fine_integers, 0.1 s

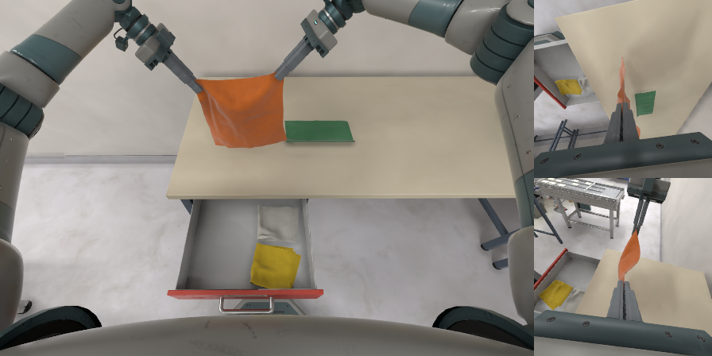R 747 -35 1149, -9 67 -74, 99 13 0, 2. L 741 213 1111, -2 -55 -83, 100 -3 0, 2. Base. Head 0 55. Camera 130 1 1508, 57 0 -82, 0 -100 0
74733,-3531,114931,-16490,-18880,-6421,195,74122,21256,111108,19195,18653,-5822,201,0,0,0,7,9594

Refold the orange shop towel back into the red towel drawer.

76529,-3315,112797,-16716,-17233,-7814,40,76366,22460,111761,19723,19646,-4545,0,0,-1,1,3,9592
